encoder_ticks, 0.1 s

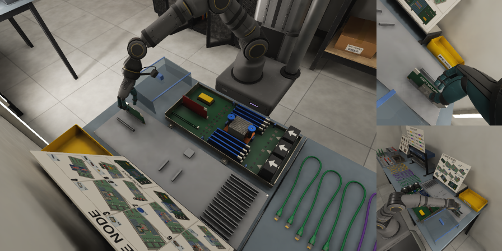R joints 45 33 18 83 16 35 -43, 561 -229 64, 0 0 -100, 100 0 0, 19, tips 13 24 105, 18 55 105, 3 55 105. Torso joints 428. Base. Camera 822 309 684, -42 -40 -81, -63 77 -5
2558,2422,2256,2990,2229,2441,1563,19,13,24,105,18,55,105,3,55,105,428,0,0,2048

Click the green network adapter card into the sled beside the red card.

2563,2440,2262,3007,2234,2409,1547,19,12,24,105,18,56,105,3,55,105,428,0,0,2048
